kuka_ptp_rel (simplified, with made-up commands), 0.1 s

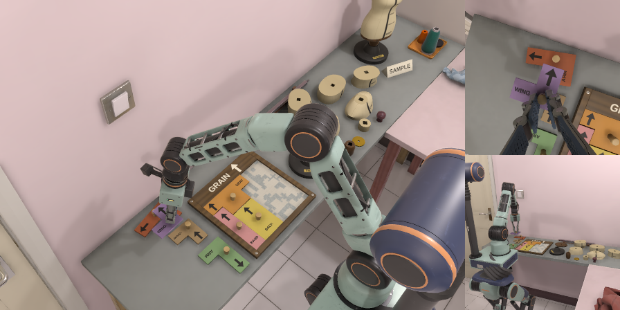R joints -1 32 19 97 -11 45 -8, 556 160 106, 12 8 -99, 54 -84 0, 15. Torso joints 280. Base. Camera -40 602 1284, 40 -48 -78, -76 -65 0

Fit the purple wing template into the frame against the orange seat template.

PTP_REL {A1 2.88, A2 -1.38, A3 0.18, A4 2.38, A5 0.77, A6 -0.97, A7 -2.87}
GRIP(0.0)
